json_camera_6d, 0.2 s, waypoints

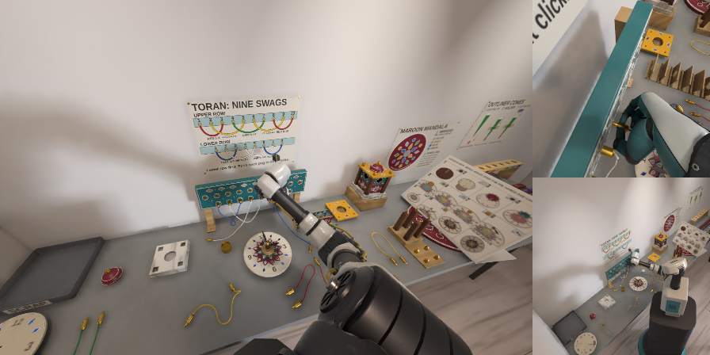R 22 96 825, -55 48 68, 83 28 48, 2, tips 17 35 106, 18 57 109, 6 45 63, -10 43 56, -22 42 51. Base. Head -45 35. Camera 717, 0 -82 -58
{"arm": {"position": [0.022, 0.096, 0.825], "rotation": [-0.041, -0.832, 0.554, 0.833, 0.278, 0.478], "gripper": 0.002, "thumb": [0.017, 0.035, 0.106], "index": [0.018, 0.057, 0.109], "middle": [0.006, 0.045, 0.063], "ring": [-0.010, 0.043, 0.056], "little": [-0.022, 0.042, 0.051]}, "base": [0.000, 0.000, 0.000], "head": [-0.784, 0.610]}

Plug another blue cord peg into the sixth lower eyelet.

{"arm": {"position": [0.021, 0.095, 0.825], "rotation": [-0.041, -0.832, 0.554, 0.833, 0.278, 0.479], "gripper": 0.000, "thumb": [0.018, 0.043, 0.102], "index": [0.020, 0.047, 0.104], "middle": [0.006, 0.046, 0.062], "ring": [-0.011, 0.042, 0.056], "little": [-0.021, 0.042, 0.052]}, "base": [0.000, 0.000, 0.000], "head": [-0.784, 0.610]}
